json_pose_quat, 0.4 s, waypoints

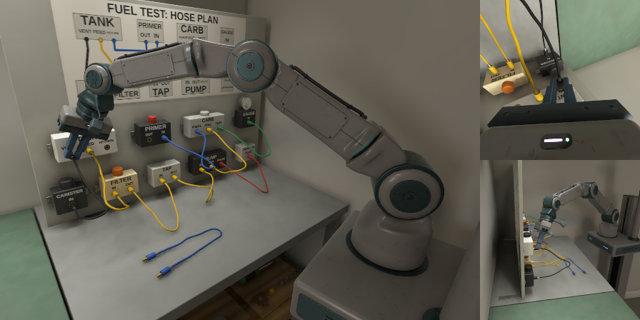R 766 337 233, 41 30 -86, 17 91 39, 12. Camera 5 610 509, 57 -73 -37, -78 -62 4
{"arm": {"position": [0.766, 0.337, 0.233], "rotation": [0.193, 0.124, 0.957, 0.179], "gripper": 0.012}}

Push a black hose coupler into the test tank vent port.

{"arm": {"position": [0.779, 0.335, 0.234], "rotation": [0.196, 0.124, 0.956, 0.180], "gripper": 0.000}}
